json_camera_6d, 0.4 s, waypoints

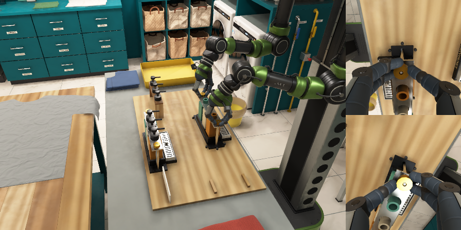R 141 -102 1302, 1 81 59, 76 -39 52, 19, tips 0 -18 144, 12 18 147, -12 17 146. L 185 28 1122, 1 81 59, -100 6 -7, 11, tips 0 14 143, 12 -9 144, -12 -19 145. Base. Camera 835, -1 -81 -59
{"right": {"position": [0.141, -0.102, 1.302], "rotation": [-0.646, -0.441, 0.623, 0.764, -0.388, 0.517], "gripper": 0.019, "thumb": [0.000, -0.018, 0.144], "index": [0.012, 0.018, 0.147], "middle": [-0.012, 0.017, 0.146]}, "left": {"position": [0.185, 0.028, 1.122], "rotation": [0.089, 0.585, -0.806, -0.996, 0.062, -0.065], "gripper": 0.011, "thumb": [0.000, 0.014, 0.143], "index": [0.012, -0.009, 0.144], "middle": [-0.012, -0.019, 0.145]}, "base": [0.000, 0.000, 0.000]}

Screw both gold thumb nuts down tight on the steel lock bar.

{"right": {"position": [0.141, -0.102, 1.301], "rotation": [-0.957, -0.155, 0.244, 0.288, -0.566, 0.772], "gripper": 0.024, "thumb": [0.000, -0.020, 0.144], "index": [0.012, 0.021, 0.147], "middle": [-0.012, 0.020, 0.146]}, "left": {"position": [0.185, 0.026, 1.122], "rotation": [0.088, 0.587, -0.804, -0.996, 0.060, -0.066], "gripper": 0.000, "thumb": [0.000, -0.009, 0.131], "index": [0.012, 0.002, 0.140], "middle": [-0.012, 0.006, 0.134]}, "base": [0.000, 0.000, 0.000]}
